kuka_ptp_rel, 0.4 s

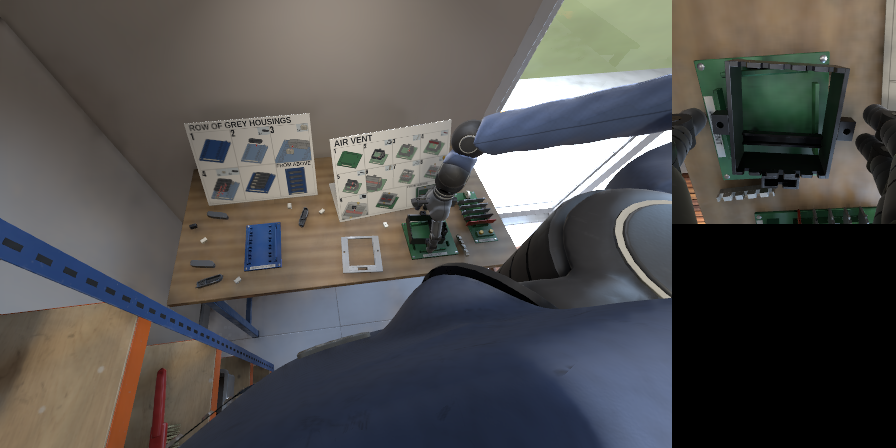R joints 86 85 -123 123 -57 -20 150, 416 -547 910, 0 0 -100, 88 -47 0, 146, tips 0 -85 176, 15 84 178, -15 83 178. Torso joints 918. Camera 115 -43 1720, 47 -24 -85, -47 -88 0

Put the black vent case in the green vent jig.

GRIP(120.7)
SET_thumb({thumb_x 0.0, thumb_y 12.9, thumb_z 0.4})
SET_index({index_x 0.0, index_y -11.9, index_z -0.1})
SET_middle({middle_x 0.0, middle_y -13.7, middle_z -0.6})
